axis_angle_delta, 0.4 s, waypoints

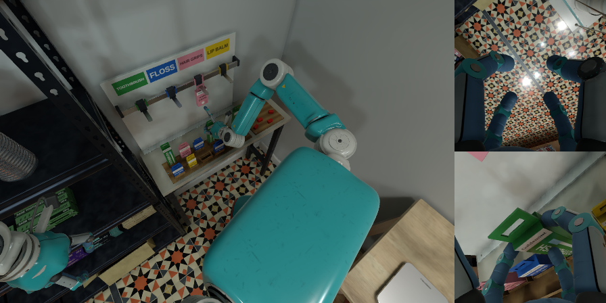R 540 -247 154, 84 -19 -50, -49 11 -87, 124, tips 0 -98 105, 25 0 124, 0 39 123, -25 0 123. L 294 359 516, 1 0 -100, 0 -100 0, 48, tips 0 31 123, 30 0 124, 0 -30 124, -30 0 124. Base. Camera 61 186 976, 33 -39 -86, -75 -67 1

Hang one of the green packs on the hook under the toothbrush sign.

right position: 0.1 0.0 2.2; gripper: 12.4; thumb: 0.0 -0.1 0.0; index: -1.1 0.0 -0.4; middle: 0.0 0.1 0.0; ring: 1.2 0.0 -0.4
left position: 0.0 0.0 0.0; gripper: 4.8; thumb: 0.0 0.0 0.0; index: 0.0 0.0 0.0; middle: 0.0 0.0 0.0; ring: 0.0 0.0 0.0
base: 0.0 0.0 0.0
